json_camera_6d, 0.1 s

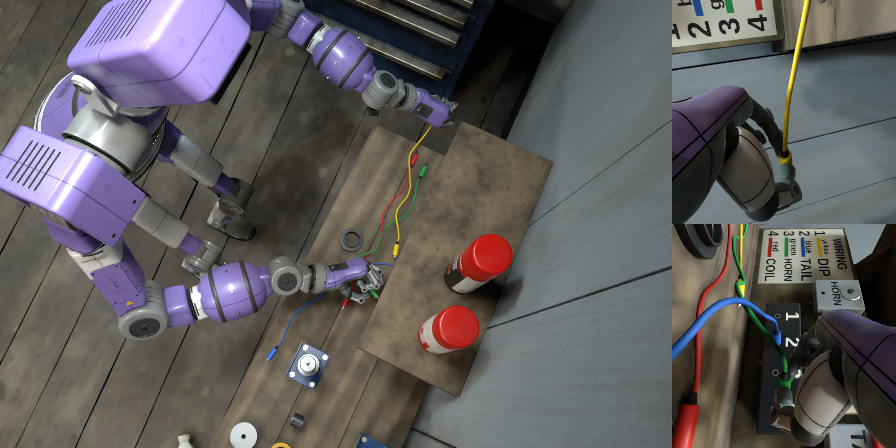R 90 157 1262, 66 65 39, 71 -70 -4, 2, tips 18 35 106, 19 57 108, 6 46 62, -10 43 56. L 288 -300 1423, 64 -38 67, -64 -74 19, 2, tips 19 -33 107, 21 -55 109, 6 -45 62, -11 -43 56. Base. Camera 1320, 3 -28 -96
{"right": {"position": [0.090, 0.157, 1.262], "rotation": [-0.245, -0.301, 0.922, 0.714, -0.699, -0.038], "gripper": 0.002, "thumb": [0.018, 0.035, 0.106], "index": [0.019, 0.057, 0.108], "middle": [0.006, 0.046, 0.062], "ring": [-0.010, 0.043, 0.056]}, "left": {"position": [0.288, -0.300, 1.423], "rotation": [-0.422, 0.555, 0.717, -0.644, -0.740, 0.194], "gripper": 0.002, "thumb": [0.019, -0.033, 0.107], "index": [0.021, -0.055, 0.109], "middle": [0.006, -0.045, 0.062], "ring": [-0.011, -0.043, 0.056]}, "base": [0.000, 0.000, 0.000]}

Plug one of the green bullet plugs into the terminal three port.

{"right": {"position": [0.098, 0.147, 1.259], "rotation": [-0.289, -0.298, 0.910, 0.598, -0.798, -0.071], "gripper": 0.000, "thumb": [0.021, 0.056, 0.090], "index": [0.023, 0.037, 0.094], "middle": [0.006, 0.045, 0.063], "ring": [-0.010, 0.042, 0.055]}, "left": {"position": [0.288, -0.300, 1.423], "rotation": [-0.422, 0.555, 0.717, -0.644, -0.740, 0.194], "gripper": 0.000, "thumb": [0.020, -0.042, 0.102], "index": [0.021, -0.042, 0.100], "middle": [0.006, -0.045, 0.062], "ring": [-0.011, -0.043, 0.056]}, "base": [0.000, 0.000, 0.000]}
